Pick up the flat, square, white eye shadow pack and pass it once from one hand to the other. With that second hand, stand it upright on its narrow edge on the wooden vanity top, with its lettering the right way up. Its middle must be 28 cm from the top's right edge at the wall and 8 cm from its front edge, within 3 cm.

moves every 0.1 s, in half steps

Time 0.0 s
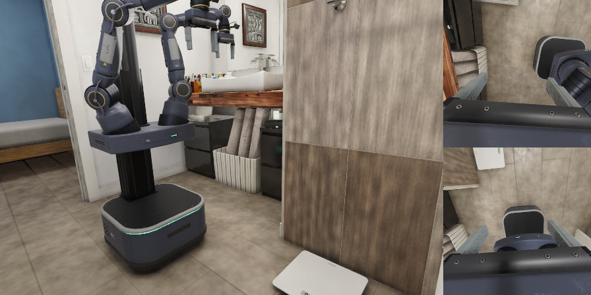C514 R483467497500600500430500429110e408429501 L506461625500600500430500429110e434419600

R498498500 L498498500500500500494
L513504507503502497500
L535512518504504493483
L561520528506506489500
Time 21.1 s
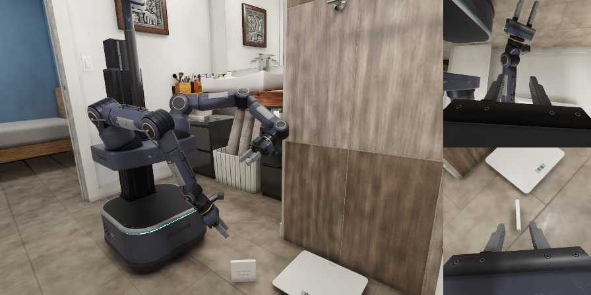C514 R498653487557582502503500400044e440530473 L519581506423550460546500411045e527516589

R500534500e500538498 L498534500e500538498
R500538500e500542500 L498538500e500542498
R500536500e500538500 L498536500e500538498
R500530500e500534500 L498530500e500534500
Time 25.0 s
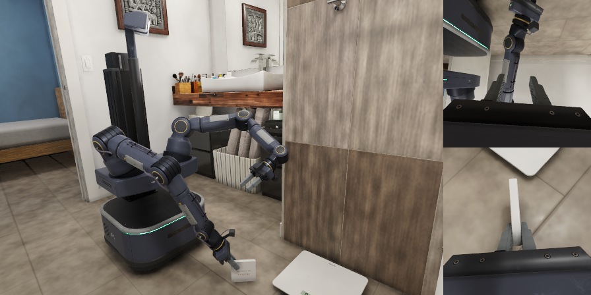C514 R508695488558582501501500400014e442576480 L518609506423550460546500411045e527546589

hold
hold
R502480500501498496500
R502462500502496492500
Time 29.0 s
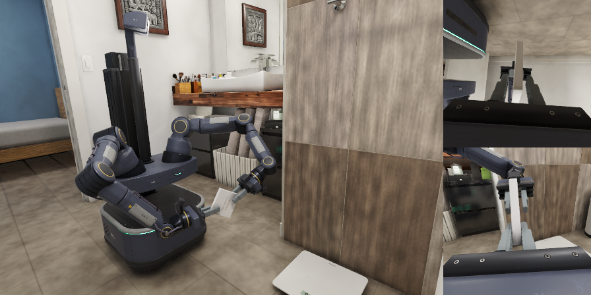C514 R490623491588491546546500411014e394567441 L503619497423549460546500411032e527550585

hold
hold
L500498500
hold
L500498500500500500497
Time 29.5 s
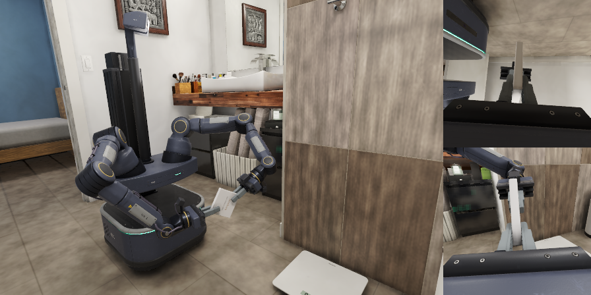C514 R490623491588491546546500411014e394567441 L503619497423550460546500411014e527549585

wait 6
L500498502
hold
hold
R500500500500500500536
hold
hold
hold
hold
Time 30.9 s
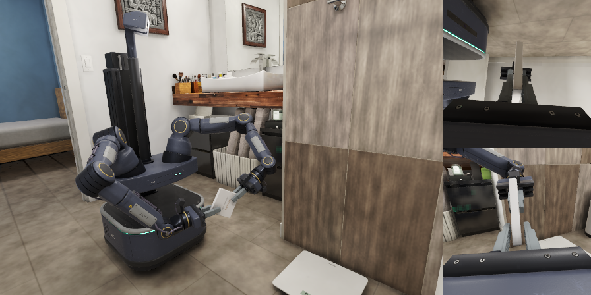C514 R490623491588491546546500411031e394568441 L503619498423550460546500411014e527549585

hold
hold
hold
R485500495 L507492508500500498500
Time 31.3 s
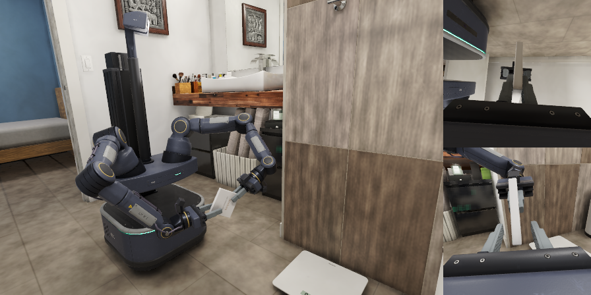C514 R490623491588491546546500411050e394568441 L503619498423550460546500411014e527549585

R461502481e467496491 L519480516504500493500
R443504471 L532464532507500487500
R439504470 L542450544508500481500e495438534
R452502477 L541442556511500476500
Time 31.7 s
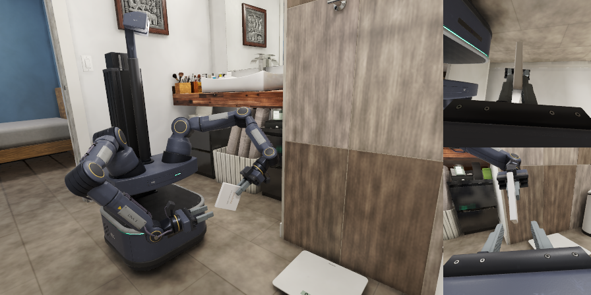C514 R481624486589491546546500411050e386566439 L508613502427557462546500411014e526540590

R476500489 L537434565515500470500
L533430575515500469500
L528428578515500469500
L526428577517500469500
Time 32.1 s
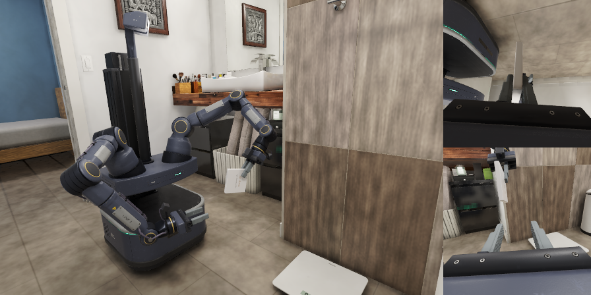C514 R477624484588491546546500411050e384565439 L517597519444578470546498411014e519516600

L528426576517502467500
L530426578517502467500e435416535
L528428578517500469500e433426534
L530426578517500469500
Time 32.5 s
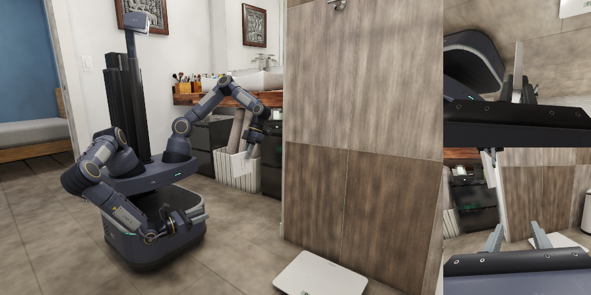C514 R477624484588491546546500411050e384565439 L523584534463591480545499411014e504496607

L530426576515500469500
L530428578515500470500
L529426580515500470500
L529426580517502471500
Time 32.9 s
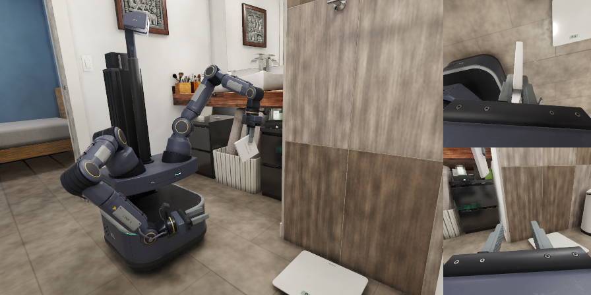C514 R477624484588491546546500411050e384565439 L530568551485598491545498411014e486483612

L531424581515502470500
L530426578514500472500
L531428581514500472500
L531428581514500474500
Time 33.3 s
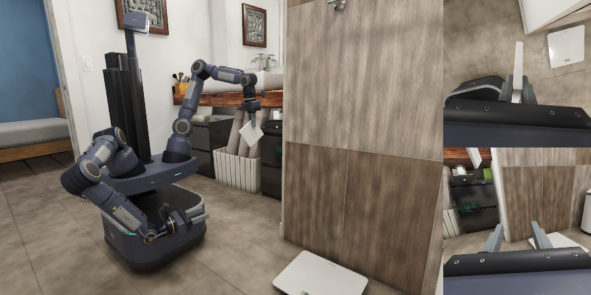C514 R477624484588491546546500411050e384565439 L536552569507600502544498410014e469475614

L531428581514500474500
L531426583514500474500
L531426583511500476500
L531428583511500476500
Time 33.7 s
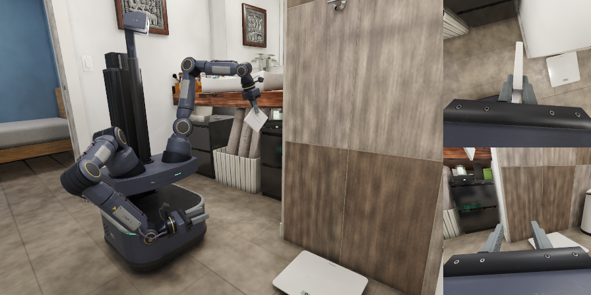C514 R477624484588491546546500411050e384565439 L544536586526596511544499410014e457472613

L533428583511500476500
L531428583511500476500
L531426583511500476500e472494486
L531426583513500476500
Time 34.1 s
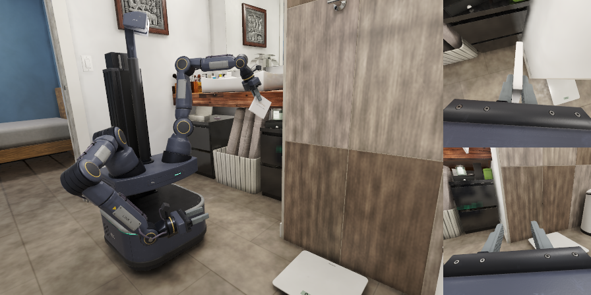C514 R477624484588491546546500411050e384565439 L552519606544588520543498410014e449470611

L531426583513500476500
L531426583511500476500
L531426583511500476500
L531426585511500476500
